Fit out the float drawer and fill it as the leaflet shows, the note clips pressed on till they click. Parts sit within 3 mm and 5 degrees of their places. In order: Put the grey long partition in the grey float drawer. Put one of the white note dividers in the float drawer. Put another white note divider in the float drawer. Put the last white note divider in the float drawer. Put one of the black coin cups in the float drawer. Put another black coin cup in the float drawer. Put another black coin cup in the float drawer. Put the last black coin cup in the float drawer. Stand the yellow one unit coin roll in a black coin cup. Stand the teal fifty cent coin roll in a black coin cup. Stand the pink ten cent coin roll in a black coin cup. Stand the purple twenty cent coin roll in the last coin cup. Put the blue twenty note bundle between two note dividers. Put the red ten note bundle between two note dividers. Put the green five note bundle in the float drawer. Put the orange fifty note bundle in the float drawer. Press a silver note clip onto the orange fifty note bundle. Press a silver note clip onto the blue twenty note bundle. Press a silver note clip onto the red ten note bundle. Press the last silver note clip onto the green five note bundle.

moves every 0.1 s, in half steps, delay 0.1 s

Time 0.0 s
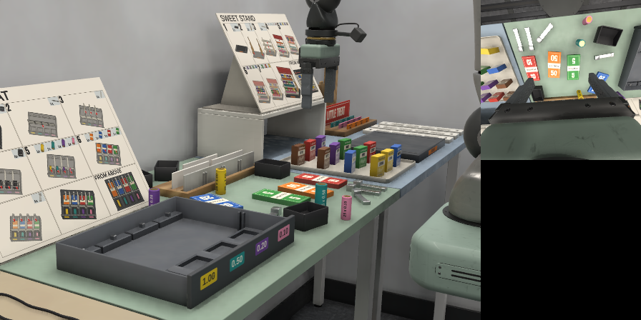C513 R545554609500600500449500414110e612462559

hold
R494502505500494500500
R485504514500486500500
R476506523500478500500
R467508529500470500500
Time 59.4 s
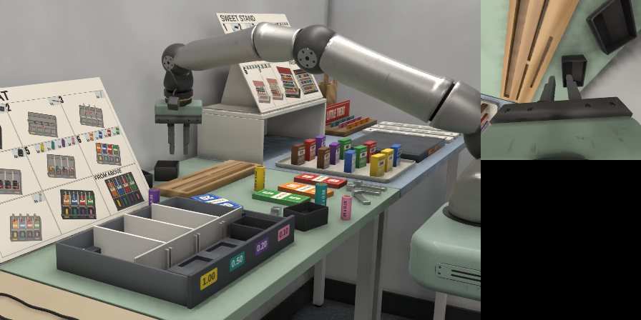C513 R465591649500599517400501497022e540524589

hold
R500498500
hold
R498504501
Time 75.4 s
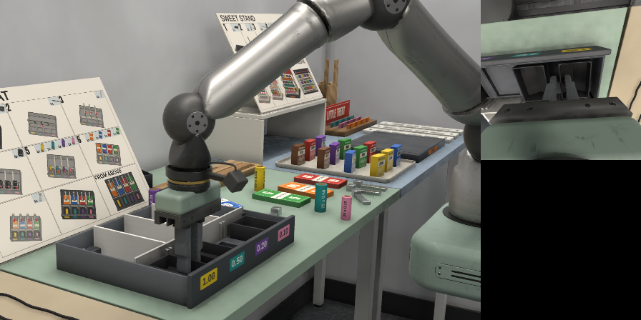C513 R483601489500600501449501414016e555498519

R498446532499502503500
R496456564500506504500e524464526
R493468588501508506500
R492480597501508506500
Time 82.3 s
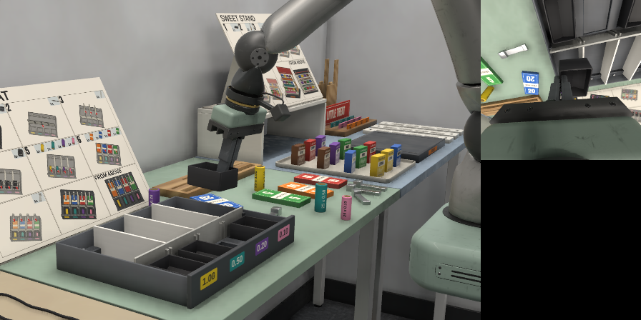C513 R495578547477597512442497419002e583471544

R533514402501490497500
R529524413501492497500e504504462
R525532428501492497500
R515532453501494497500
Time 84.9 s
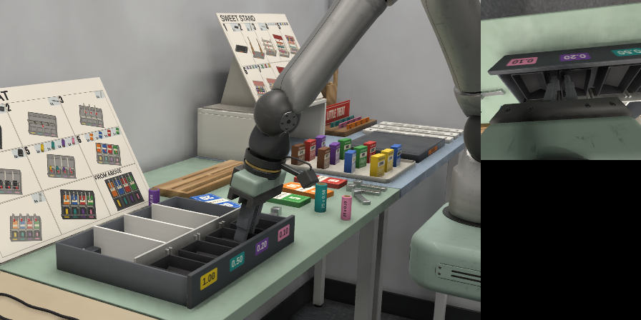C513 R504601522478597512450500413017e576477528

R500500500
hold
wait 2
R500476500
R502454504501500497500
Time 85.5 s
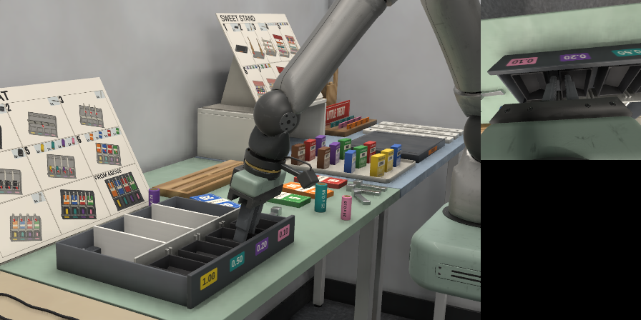C513 R504601522479597512450500413016e576477528

R504450527498494487500
R506458555496486478500
R509470578495484471500
R511482586496482469500
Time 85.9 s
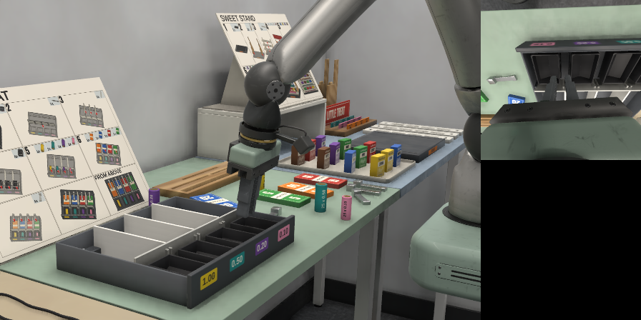C513 R505590531489599510456504410016e579473536

R510492590496482469500
R511494592496482469500
R510496593496482469500
R510500593496484469500
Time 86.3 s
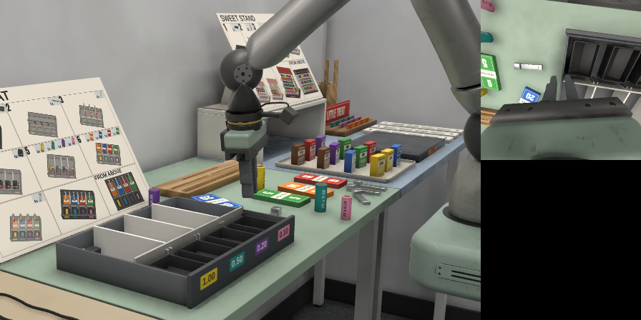C513 R507588551512599507471510405016e573475547

R512500594496484469500
R512500594496482469528
R510500595498482468500
R510500593498482468500
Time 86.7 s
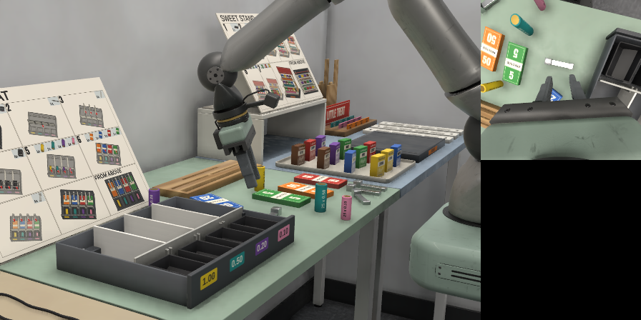C513 R510588572535593506487512402044e564481556

R510498593496482469500
R510498595496482469500
R510498595496482469500
R509498596497482470500
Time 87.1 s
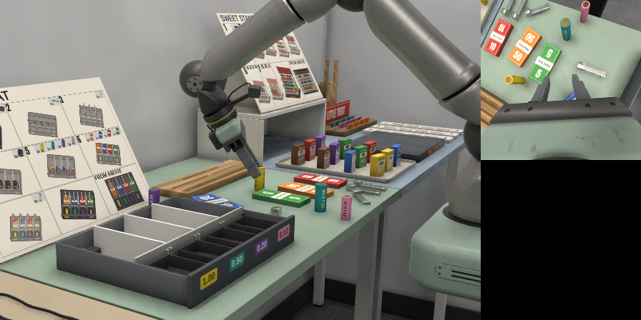C513 R512587593556582510503509401044e554491564

R509498596497482470500
R510498593496482469500
R509498587497484470500
R507496574499486476500
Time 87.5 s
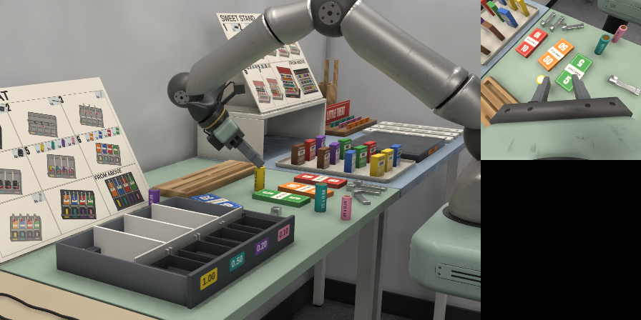C513 R513587612570569515517504402044e546503573

R506498553498490483500
R502500532499494489500
R501500515
hold
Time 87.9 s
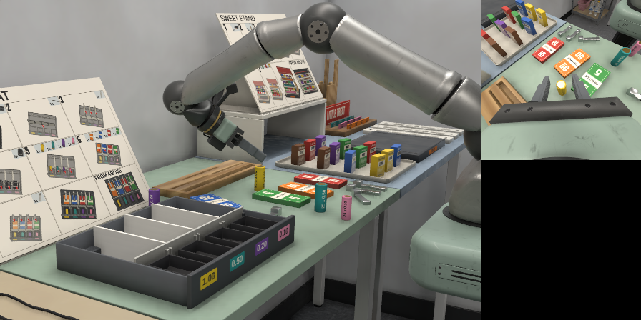C513 R515586625578559520525500403044e542511578

hold
hold
R500516500
R500534500
R500544500
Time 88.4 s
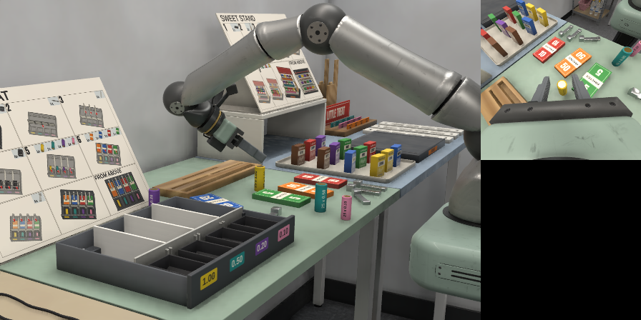C513 R515588625578559520525500403044e541512578

R499546498
R499540498
R500530500
R500518500
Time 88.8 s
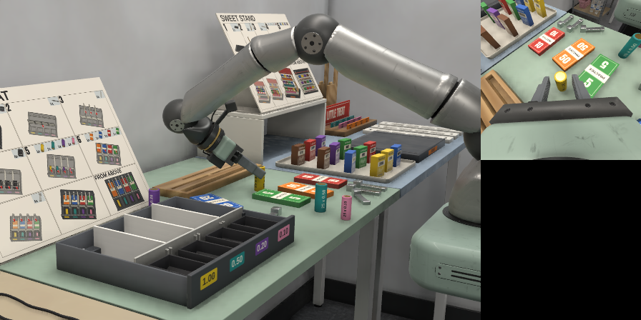C513 R514597625578559520525500403044e539517579

R500510500
R500504500
hold
R500500500500498500460
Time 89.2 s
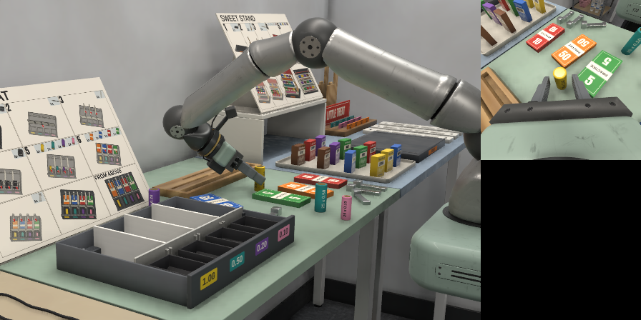C513 R515600625578559520525500403044e538519580

R500500500500498500460
R500500500500500500460
R500500500500500500477
hold
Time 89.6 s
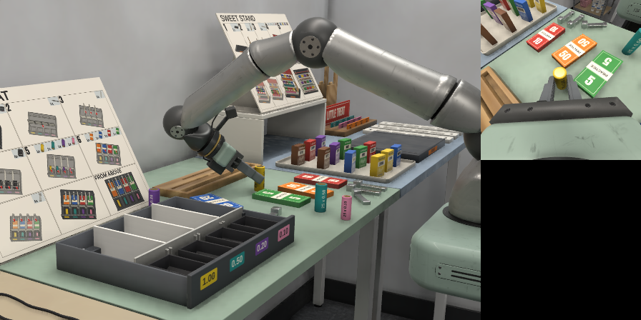C513 R514600625578559521526500403023e538518579

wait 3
R500490500
R499476498501502502500
R496452482503506510500
R489432463502510519500
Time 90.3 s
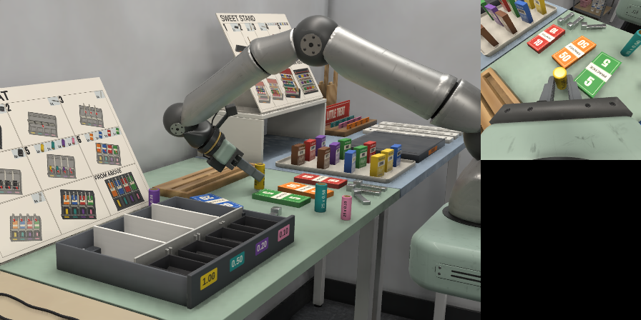C513 R514598625578559521525500403023e539517579

R485436436502512523500
R479454415503512525500
R477470402504514527500
R475482399503514525500
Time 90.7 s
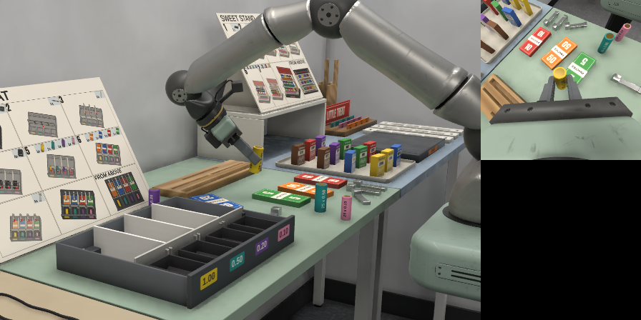C513 R511585611568572516517506402023e546502573

R475492397503514525500
R475496397503514525500
R475498399501512526500e526466452
R475502397502512528500
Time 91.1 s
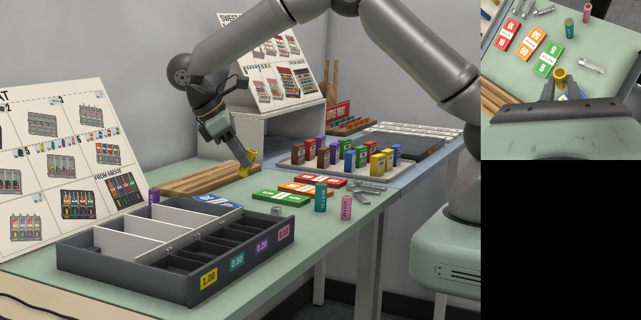C513 R506583588554584512504512401023e553492563

R474502395504514527500
R475500397503514525500
R473502398503512525500
R475500397504512527500
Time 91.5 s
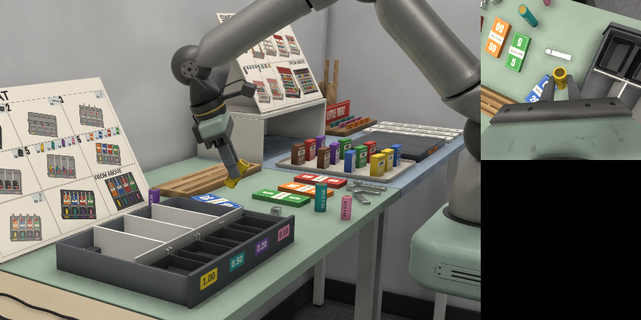C513 R500583565536593510491514401023e558486553

R475500397502514528500
R474500399501514526500
R474500399503512525500
R475498397504512527500
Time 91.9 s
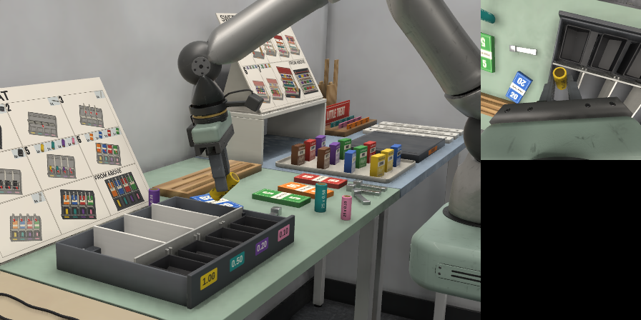C513 R494584542518598509478513403023e563483544

R473498398504512527500
R474498399504512527500
R474500399502512528500
R475500399502514528500
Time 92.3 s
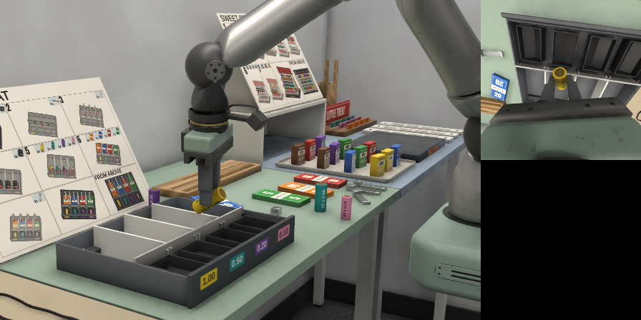C513 R488584519498599512467511406023e566482533

R474502399503514525500
R474504399503512525500
R476510409503512525500
R480514418502510523500
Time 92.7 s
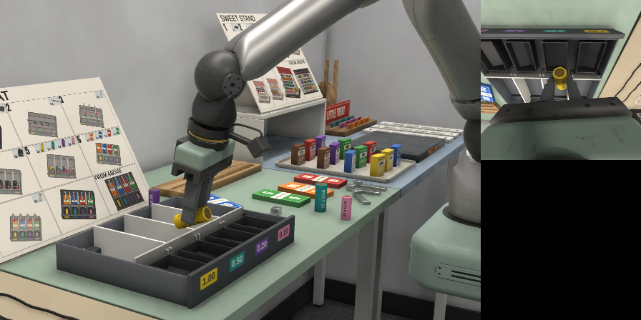C513 R482584496480597516456505411023e568486519

R486516443502506517500
R492518470501504511500
R495512489501502506500
hold
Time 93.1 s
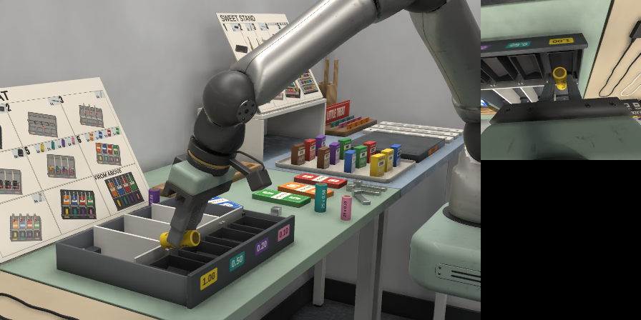C513 R479588483468593518450500413023e569491509

hold
hold
hold
R500522500
R500544500
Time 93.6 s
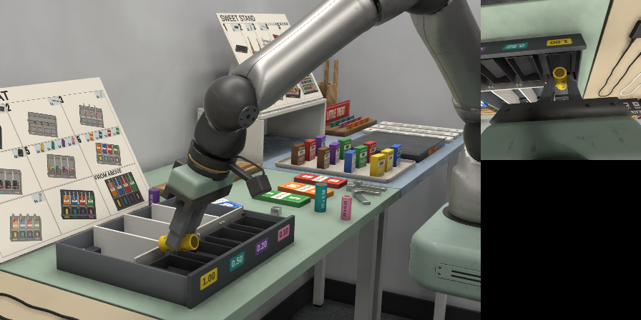C513 R479589483467593519450500413023e569491508

R500548500
R500538500
R500526500
R500514500
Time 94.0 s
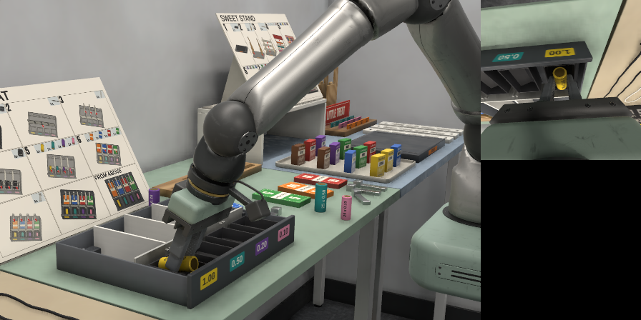C513 R479599483467593519450500413023e566495505

hold
hold
hold
R500500500500502500514
R500500500500502500505
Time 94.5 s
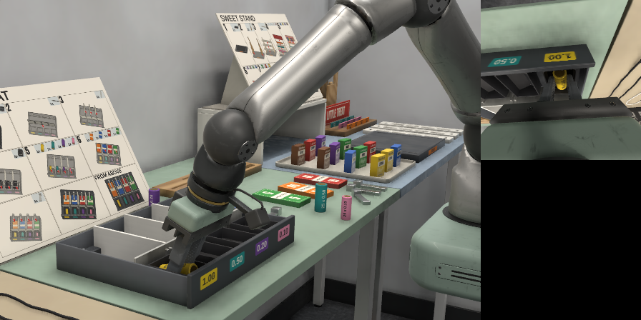C513 R479600483467593519450500413023e566496505

hold
hold
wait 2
R500488500
R500474500
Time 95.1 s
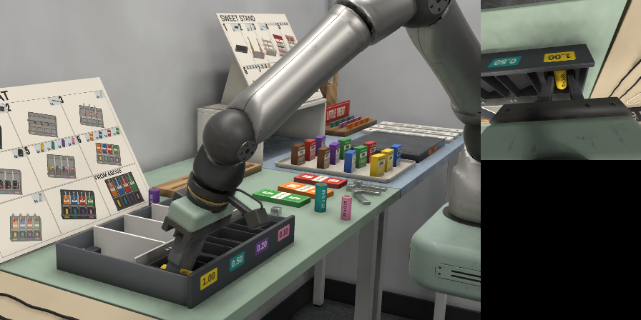C513 R479600483467593519449500414028e566496505

R502466499
R504464505499500498500
R518462529495500489500
R536466556489500481500
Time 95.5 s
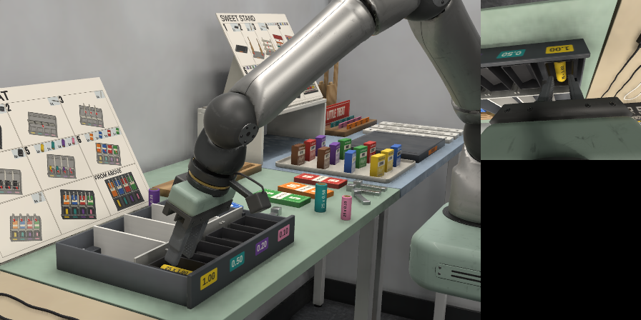C513 R479594483468593519449500414028e568493507

R547478575484500477500
R554488580484500472500
R556494584483500470500
R557498586484500472500
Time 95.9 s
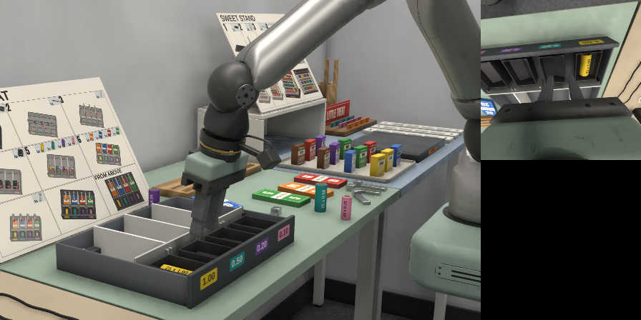C513 R489588498484598509449500414028e569483523

R557500586484500472500
R557502586483500470500
R558502588483500470500
R557500586484500472500
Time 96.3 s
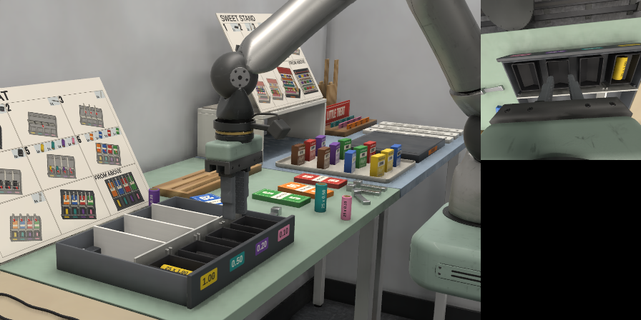C513 R502588517505600497449500414028e570478538

R555500587484500472500
R557500586484500472517
R557498586484500472500
R557498586484500472500e488508539
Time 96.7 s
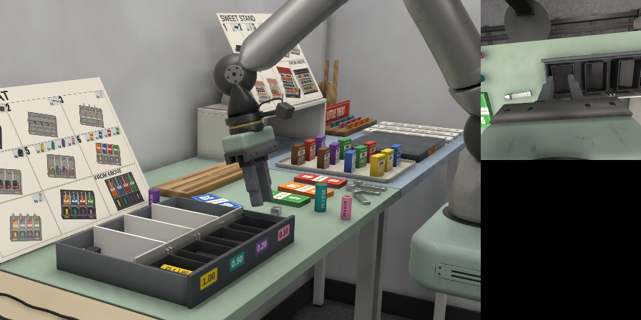C513 R514588537526595485450500414032e571477550

R555498587484500472500e483512537
R554498585484500472500
R555498587484500472500
R555496587484500472500
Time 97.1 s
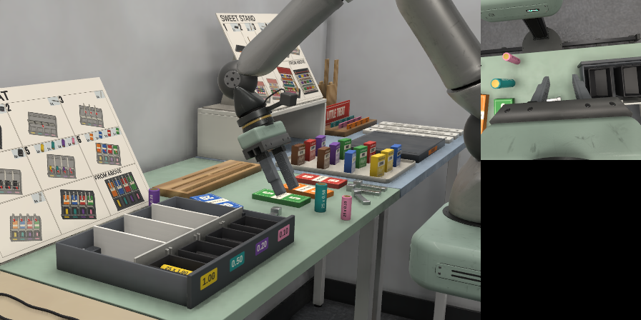C513 R527587556545585473449500414045e568478559

R554496585484500472500
R552496584484500472500
R548496577488500475500
R540496565490498478500
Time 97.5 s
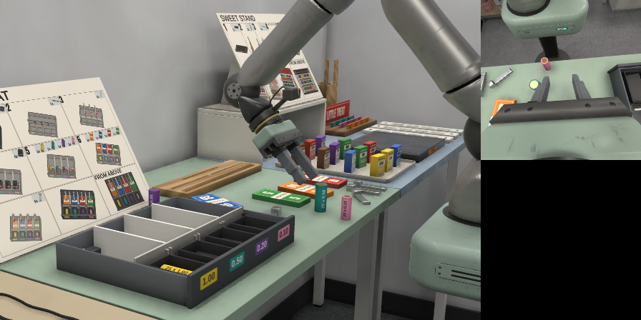C513 R539586575562570463449499414045e563484570

R528498544492498484500
R516500528496500491500
R508500512498500496500
hold
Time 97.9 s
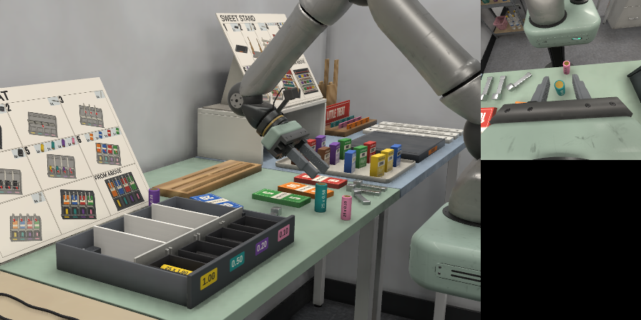C513 R545586586569559459449500414045e560488577

R500500500
hold
R500502500
R500518500
R500534500
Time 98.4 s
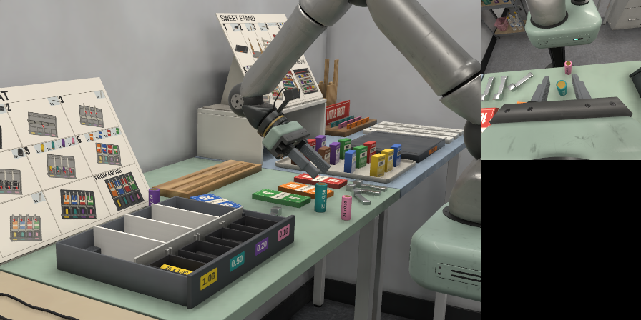C513 R546586586570559459449500414045e560488577

R500544500
R500546500
R500542500
R500532500
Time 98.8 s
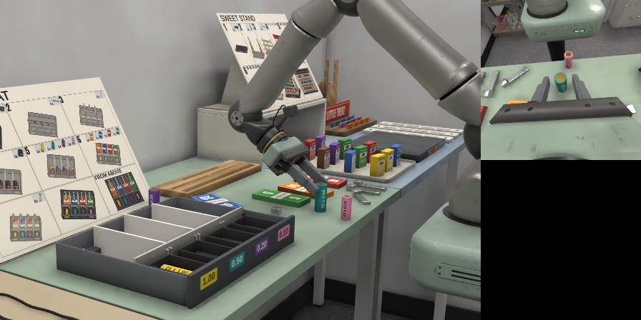C513 R546596586570559459449500414045e556493579

R500518500
R500508500
hold
hold
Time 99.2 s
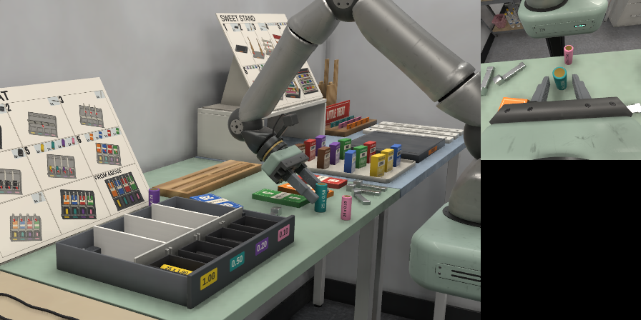C513 R546600586570559459449500414045e554495580

R500500500500500500460
R500500500500500500460
R500500500500500500460
hold
R500500500500500500463
hold
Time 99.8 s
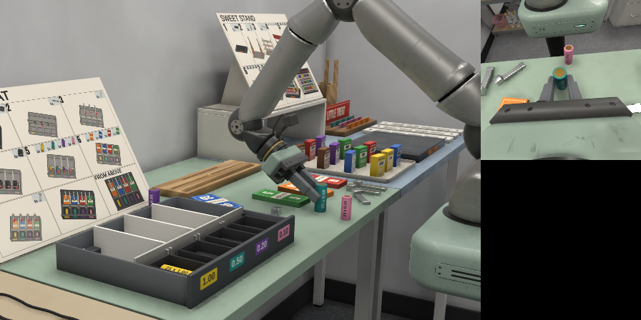C513 R546600586570559459449500414024e554495580

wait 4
R500490500
R499478498501500502500
R492454488507500510500
R481436474512500521500
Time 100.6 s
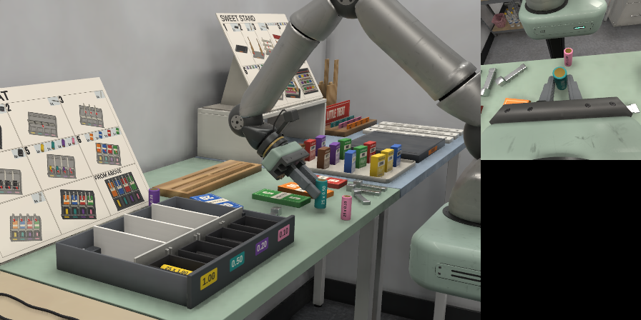C513 R546596586569560460449500414024e555494579

R468440451516500528500
R457458434516500528500
R450472424516500528500
R448482421516500528500
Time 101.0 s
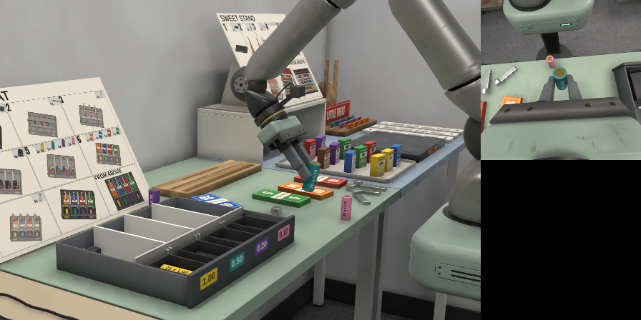C513 R538585574554578468450500414024e567480569

R447492417517500530500
R445498418517500530500
R445500418517500530500
R445502418517500530500
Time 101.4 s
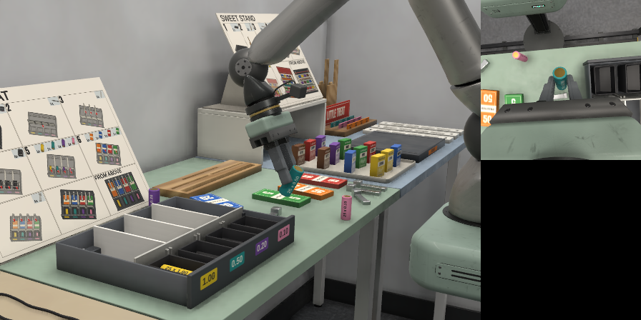C513 R526584556535591480450500414024e575474559

R447500417517500530500
R445502418517500530500
R445502418517500530500
R445500418517500530500
